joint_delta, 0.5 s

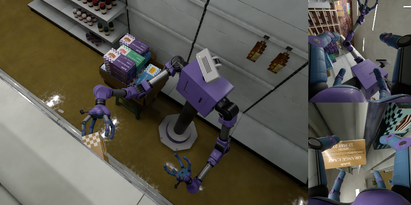R joints 63 9 78 -143 89 -10, 825 -132 1428, 62 77 -14, -64 40 -66, 152, tips 0 -86 179, 86 0 179, 0 86 179, -86 0 179. L joints 7 27 73 -74 122 -96, 510 267 1045, 4 -85 52, 62 43 65, 153, tips 0 86 179, 86 0 179, 0 -86 179, -86 0 179. Camera 803 263 2510, -31 -29 -91, -76 65 5

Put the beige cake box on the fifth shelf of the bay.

R414482556500390457499t500500500i500500500m500500500r500501500 L500500499500501500499t500500500i500500500m500500500r500500500
